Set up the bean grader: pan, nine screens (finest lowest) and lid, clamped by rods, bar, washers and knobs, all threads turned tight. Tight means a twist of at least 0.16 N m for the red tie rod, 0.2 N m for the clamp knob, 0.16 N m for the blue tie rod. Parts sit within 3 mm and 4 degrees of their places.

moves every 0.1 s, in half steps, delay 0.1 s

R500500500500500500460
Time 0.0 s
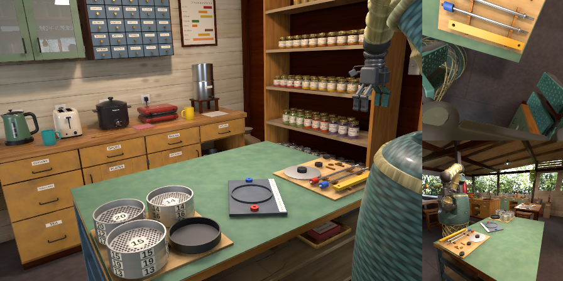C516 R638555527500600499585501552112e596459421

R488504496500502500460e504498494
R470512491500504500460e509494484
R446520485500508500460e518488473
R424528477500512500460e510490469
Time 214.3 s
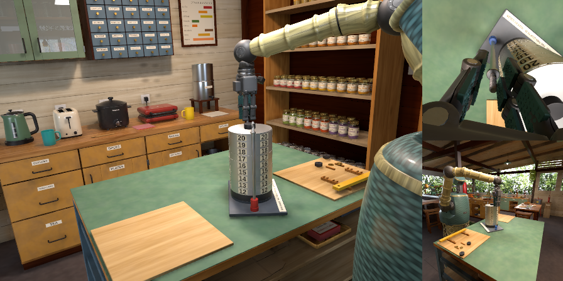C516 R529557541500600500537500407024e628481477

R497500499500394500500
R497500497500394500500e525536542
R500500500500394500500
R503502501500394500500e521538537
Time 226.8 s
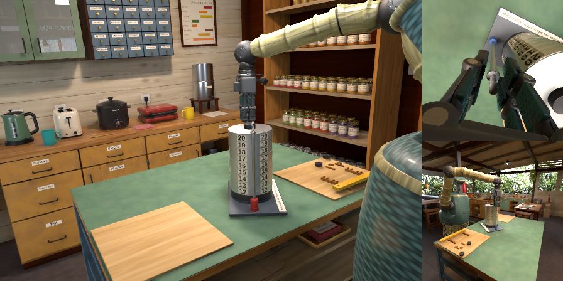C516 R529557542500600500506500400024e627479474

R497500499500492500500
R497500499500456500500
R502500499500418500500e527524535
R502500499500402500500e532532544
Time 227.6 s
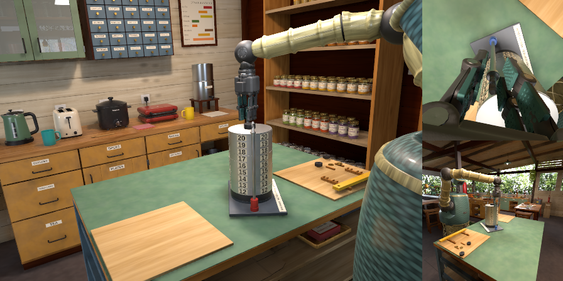C516 R529557541500600500581500441024e634487484

R500500500500400500500
R499500498500400500500e517538536
R499500498500400500500
R499500498500398500500
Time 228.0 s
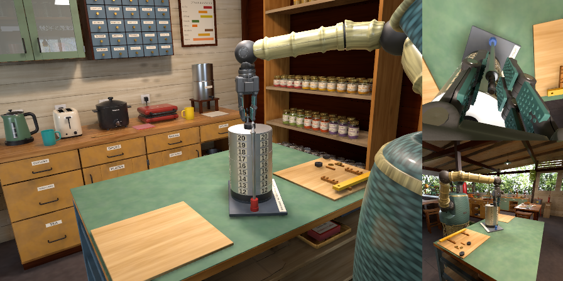C516 R529557542500600500599500514024e639495492

R497500499500398500500e510536528
R499500498500398500500
R500502500500400500500e507536527
R500500500502400499500
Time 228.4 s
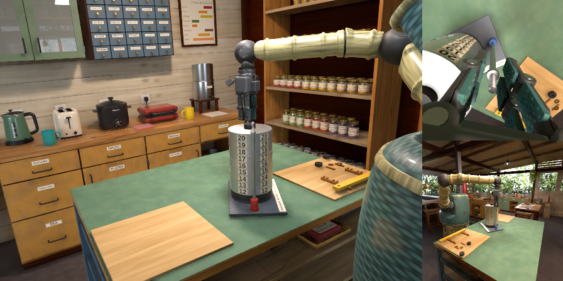C516 R529557542500600500560500580024e641502498

R500500500502398499500e505532521
R499500498500398500500
R497500499500398500500e503534522
R499500498500398500500
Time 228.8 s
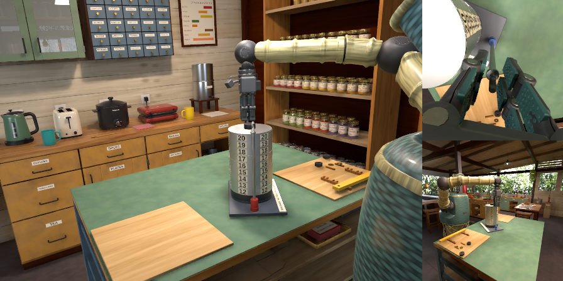C516 R529557542500600500488500599024e643509503

R499502498500400500500e502530518
R500500500500400500500
R500500500500400500500e499528515
R499500498502398499500
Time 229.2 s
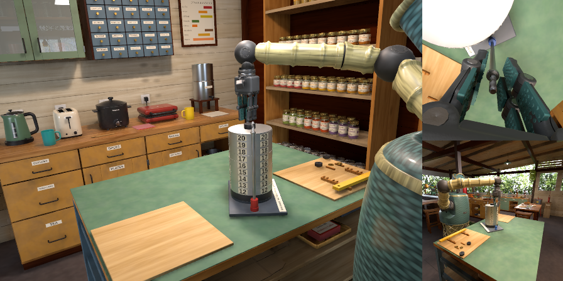C516 R529557542500600500422500563024e643515507

R497500499503398501500e499528515
R499500498500398500500
R500500500500406500500e498526513
R500500500500442500500
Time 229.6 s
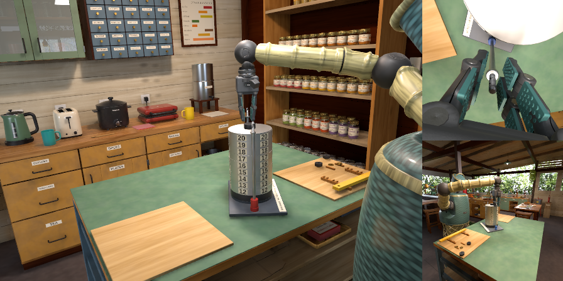C516 R529557542500600500401500490024e643521510

R500500500500480500500
hold
R499500498500500500476
hold
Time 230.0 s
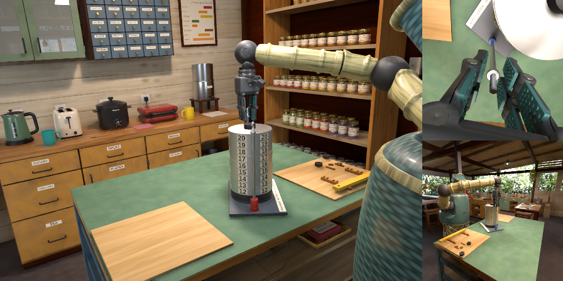C516 R529557542500600500407500465024e643523511

hold
hold
hold
hold
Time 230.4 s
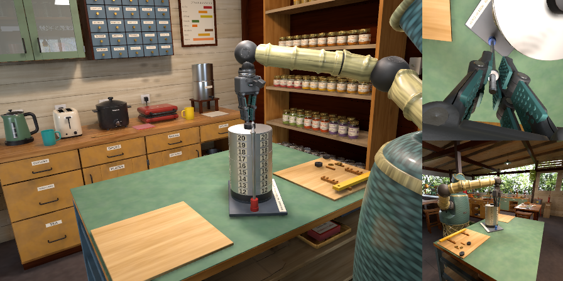C516 R529557542500600500407500464012e643523511

R500498500500544500500
R500498500500588500500e501478489
R500498500500602500500
R500498500499602498500e497474486
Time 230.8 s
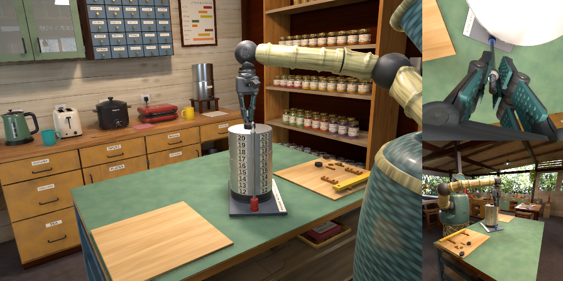C516 R529557542500600500400500506012e643521510

R500498500499602498500
R500498500500602500500e499474485
R500498500500602500500
R500498500499602498500e496470482
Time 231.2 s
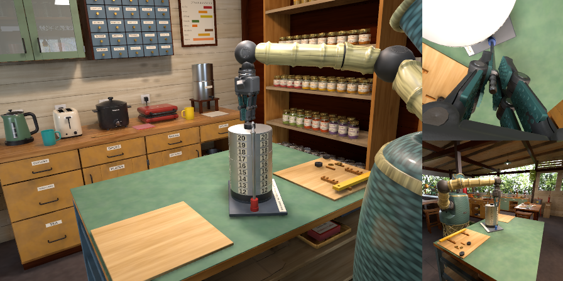C516 R529558542499600500433500575012e643515507

R500498500499602498500
R500498500500604500500e496470482
R500498500500604500500
R500498500500602500500e493470479
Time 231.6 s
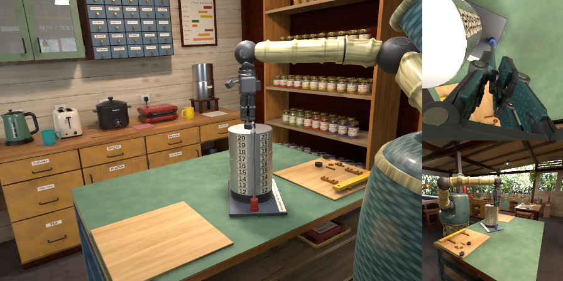C516 R529558542500600500505500600012e643509503

R500498500499602498500
R500498500499602498500e490466476
R500498500500602500500
R500498500500602500500e489466474
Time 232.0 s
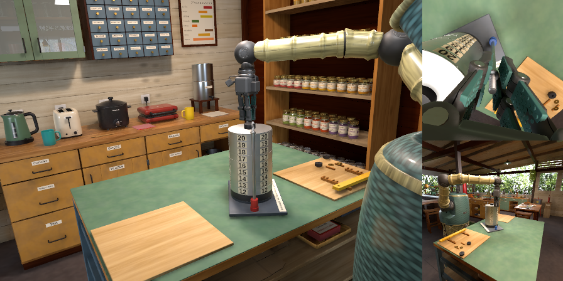C516 R529558542500600500574500567012e641502498

R500498500500602500500
R500498500499604498500e485466469
R500498500499602498500
R500498500500598500500e481466469
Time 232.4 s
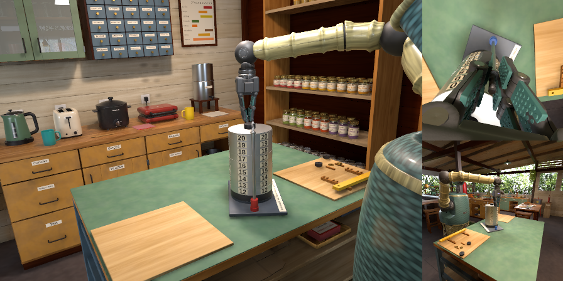C516 R529558542500600500600500495012e638494492

R500498500502580499500
R500498500501558497500
R500498500500548500500e488486485
R500498500500546500500
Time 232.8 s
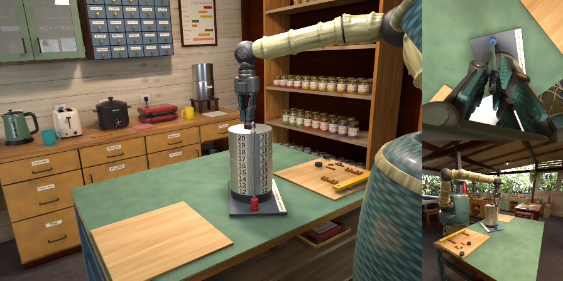C516 R529558542500600500582500443012e635488485

R500498500500546500500
R500498500500548500500e488486483
R500498500500548500500
R501498502500544500500
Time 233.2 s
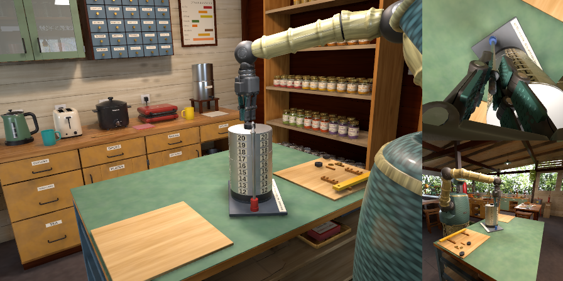C516 R529558542500600500557500418012e632485482

R500498500500534500500
R499500498500488500500
hold
hold
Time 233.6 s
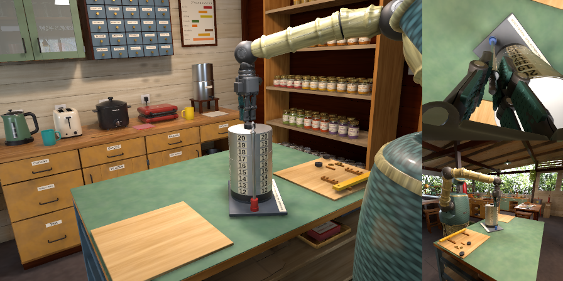C516 R529558541500600500550500414012e631483480

hold
hold
R500500500500506500500e503502501
R500500500500512500500
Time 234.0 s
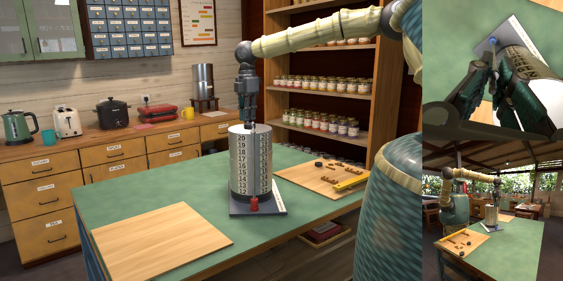C516 R529558541500600500550500414012e631483480

R500500500500510500500
hold
hold
R500500500500502500514
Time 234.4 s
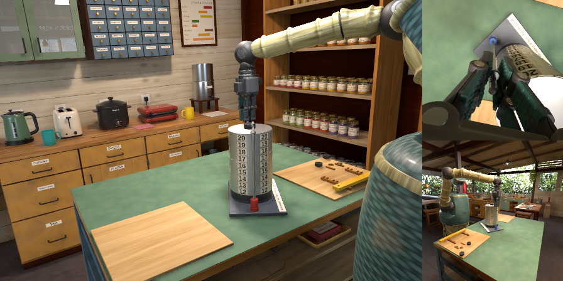C516 R529558542500600500546500411012e631483480

hold
hold
hold
R499486498
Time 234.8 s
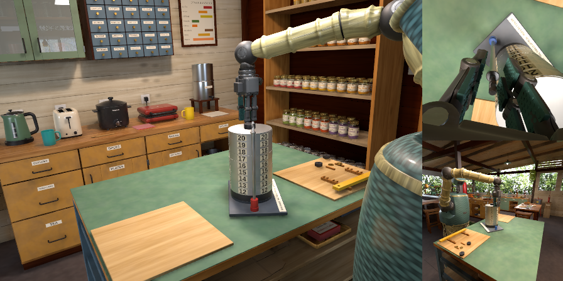C516 R529558542500600500546500411026e631483480

R499466498
R501446497
R504434499e502490489
R514444497500500500520e512490492
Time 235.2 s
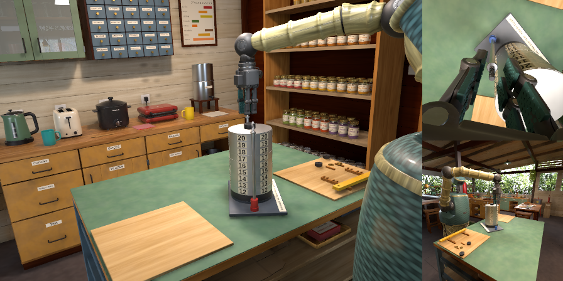C516 R529549541499600500545500411026e631481478

R530474496e530490494
R551506493500498500500
R569534491
R580552487500498500500
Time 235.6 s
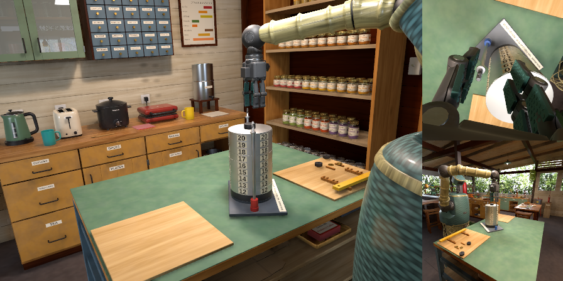C516 R538546540499600500546500411046e637479476

R586556485e582498499
R587556483499498498500e583502501
R585556481e580504498
R582558480500498500500e577506497
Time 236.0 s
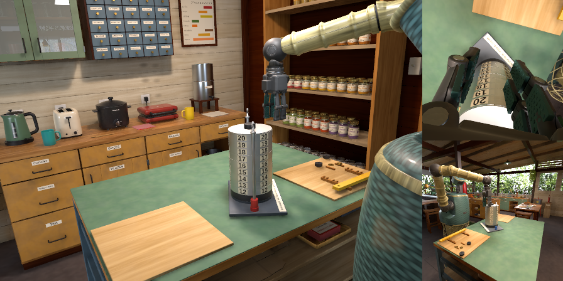C516 R557558537500600500547500412046e655478475

R583558478500498500500e576508493
R583558476499498498500e573508492
R582560474499498498500e569510493
R577560473e569512491
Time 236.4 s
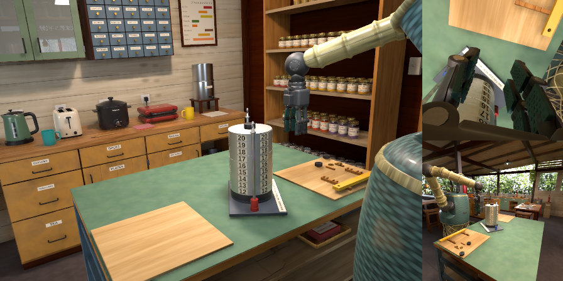C516 R575572532499600500549501413046e672480474

R579560471499498498500e568514489
R578560469e568516487
R577562467500498500500
R575560466
